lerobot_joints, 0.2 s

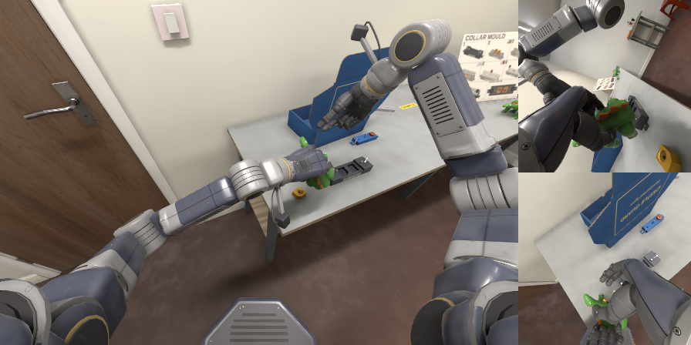R joints 41 85 -51 80 78 -102 83, 553 -179 1026, -13 67 -73, 71 -45 -54, 46, tips 15 16 124, 24 77 126, 6 77 125, -10 41 66, -21 40 59. L joints 14 50 -69 106 29 -45 -10, 465 -160 936, 60 -38 -71, -4 87 -50, 23, tips 15 -20 124, 15 -72 125, 6 -46 62, -10 -43 56, -22 -42 51. Torso joints 469. Base. Head 0 49. Camera 112 -1 1327, 66 0 -75, 0 -100 0
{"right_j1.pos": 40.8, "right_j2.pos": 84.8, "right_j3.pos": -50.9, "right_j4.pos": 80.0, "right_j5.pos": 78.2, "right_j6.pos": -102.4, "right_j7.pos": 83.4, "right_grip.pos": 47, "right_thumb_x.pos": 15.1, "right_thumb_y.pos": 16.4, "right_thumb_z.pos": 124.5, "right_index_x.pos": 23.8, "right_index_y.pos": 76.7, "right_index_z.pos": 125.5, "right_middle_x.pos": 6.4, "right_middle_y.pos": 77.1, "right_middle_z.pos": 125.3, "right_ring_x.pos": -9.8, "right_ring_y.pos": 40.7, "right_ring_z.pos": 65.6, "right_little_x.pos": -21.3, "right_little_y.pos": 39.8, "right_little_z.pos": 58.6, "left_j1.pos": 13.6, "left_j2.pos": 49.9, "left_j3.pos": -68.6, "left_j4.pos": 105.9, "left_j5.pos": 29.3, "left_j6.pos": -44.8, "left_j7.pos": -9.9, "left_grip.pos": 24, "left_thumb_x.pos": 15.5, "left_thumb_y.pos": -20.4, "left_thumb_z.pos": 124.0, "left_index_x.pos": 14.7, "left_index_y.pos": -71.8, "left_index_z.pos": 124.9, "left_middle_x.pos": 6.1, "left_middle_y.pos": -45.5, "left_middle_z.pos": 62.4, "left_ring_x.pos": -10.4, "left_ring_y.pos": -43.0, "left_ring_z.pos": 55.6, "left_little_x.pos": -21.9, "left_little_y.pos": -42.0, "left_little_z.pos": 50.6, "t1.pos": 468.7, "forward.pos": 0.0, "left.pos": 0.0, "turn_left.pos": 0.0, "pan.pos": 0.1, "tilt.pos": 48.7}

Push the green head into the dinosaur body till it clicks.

{"right_j1.pos": 41.4, "right_j2.pos": 84.0, "right_j3.pos": -50.9, "right_j4.pos": 80.2, "right_j5.pos": 77.8, "right_j6.pos": -101.5, "right_j7.pos": 81.0, "right_grip.pos": 53, "right_thumb_x.pos": 15.2, "right_thumb_y.pos": 13.8, "right_thumb_z.pos": 124.4, "right_index_x.pos": 23.3, "right_index_y.pos": 79.4, "right_index_z.pos": 125.5, "right_middle_x.pos": 6.4, "right_middle_y.pos": 79.8, "right_middle_z.pos": 125.3, "right_ring_x.pos": -9.8, "right_ring_y.pos": 40.2, "right_ring_z.pos": 65.8, "right_little_x.pos": -21.3, "right_little_y.pos": 38.8, "right_little_z.pos": 59.6, "left_j1.pos": 14.5, "left_j2.pos": 50.8, "left_j3.pos": -66.0, "left_j4.pos": 110.3, "left_j5.pos": 28.5, "left_j6.pos": -52.7, "left_j7.pos": -6.0, "left_grip.pos": 9, "left_thumb_x.pos": 18.6, "left_thumb_y.pos": -61.3, "left_thumb_z.pos": 108.0, "left_index_x.pos": 22.4, "left_index_y.pos": -28.9, "left_index_z.pos": 105.3, "left_middle_x.pos": 6.1, "left_middle_y.pos": -45.5, "left_middle_z.pos": 62.4, "left_ring_x.pos": -10.7, "left_ring_y.pos": -42.5, "left_ring_z.pos": 55.9, "left_little_x.pos": -21.5, "left_little_y.pos": -42.0, "left_little_z.pos": 50.6, "t1.pos": 468.8, "forward.pos": 0.1, "left.pos": -0.2, "turn_left.pos": 0.0, "pan.pos": 0.2, "tilt.pos": 48.7}
